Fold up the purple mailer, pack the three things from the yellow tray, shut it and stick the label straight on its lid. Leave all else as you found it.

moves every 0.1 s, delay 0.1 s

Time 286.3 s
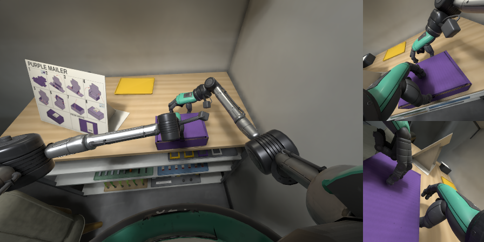C552 R497633366478597495403479513062t519508625i524585625m506585626r490540566l479539559e559586290 L500622331520598503522499403053t515485624i524417626m506416626r490460566l478461560e413572279 E493550

Rt499501500 L501508498499500500500t500504500e500500500
Rt498501499 L500506498t500503500
Lm500502500
Rt498500500 L500502499m500501500
Rt498499500
hold
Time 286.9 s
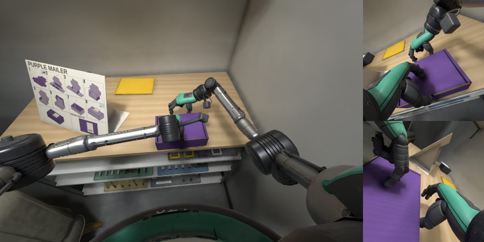C552 R497633366478597496403479513061t516509624i524585625m506585626r490540566l479539559e559586290 L500624331520598503522498403056t515489624i524417626m506419625r490460566l478461560e413573279 E493550

R500497503 L500498499m501500500
R499494509 L500494499
R498488512 L500487501500501500500m500499500
R499482513 L499482501501503500500m500498500
R501475513 L497477500501505500500
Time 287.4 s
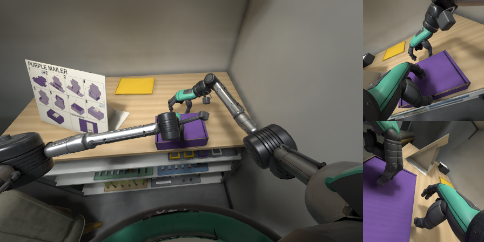C552 R497629369478597495403479513062t515508624i524585625m506585626r490540566l479539559e558583293 L500620330520598503521498402056t515489624i524417626m507419625r490460566l478461560e413572279 E493550

R501468513 L495472500501506501500
R503460513 L493466500502506501500e488483503
R504453513 L491462500502506501500e486480503
R503461510 L492469500501505500500e489484501
R502481504 L496485500
